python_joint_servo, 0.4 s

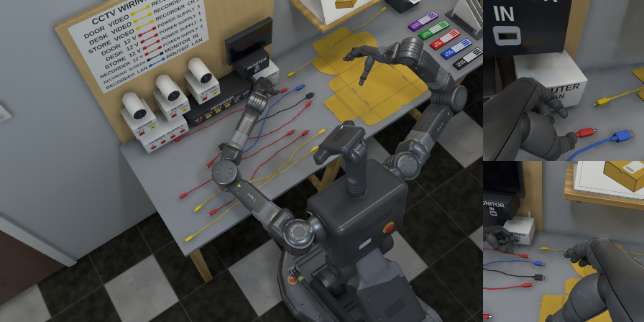R joints 128 73 -57 112 -82 95 -113, 465 -296 1057, 12 46 -88, 97 -24 0, 96, tips 15 -12 123, 21 106 124, 4 106 125, -13 107 122, -28 104 102. L joints 104 15 -80 75 -110 43 -105, 686 -112 847, -5 -70 -71, -100 8 -1, 13, tips 15 -27 124, 16 -66 125, 6 -44 74, -10 -40 66, -21 -39 60. Torso joints 98. Base. Camera -133 548 2246, 39 -23 -89, -55 -83 -3
right.servo_j([2.241, 1.268, -0.987, 1.948, -1.439, 1.653, -1.973])
right.gripper.move(0.096)
right.move_thumb(0.015, -0.012, 0.123)
right.move_index(0.021, 0.106, 0.124)
right.move_middle(0.004, 0.106, 0.125)
right.move_ring(-0.013, 0.107, 0.122)
right.move_little(-0.028, 0.104, 0.102)
left.servo_j([1.818, 0.269, -1.391, 1.307, -1.915, 0.757, -1.831])
left.gripper.move(0.013)
left.move_thumb(0.015, -0.027, 0.124)
left.move_index(0.016, -0.066, 0.125)
left.move_middle(0.006, -0.044, 0.074)
left.move_ring(-0.010, -0.040, 0.066)
left.move_little(-0.021, -0.039, 0.060)
torso.move(0.098)
base.move(0.000, 0.000, 0.000)

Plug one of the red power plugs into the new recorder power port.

right.servo_j([2.240, 1.268, -0.988, 1.946, -1.439, 1.653, -1.974])
left.servo_j([1.805, 0.219, -1.403, 1.270, -1.945, 0.742, -1.807])
left.gripper.move(0.016)
left.move_thumb(0.015, -0.025, 0.124)
left.move_index(0.015, -0.069, 0.125)
left.move_middle(0.006, -0.044, 0.075)
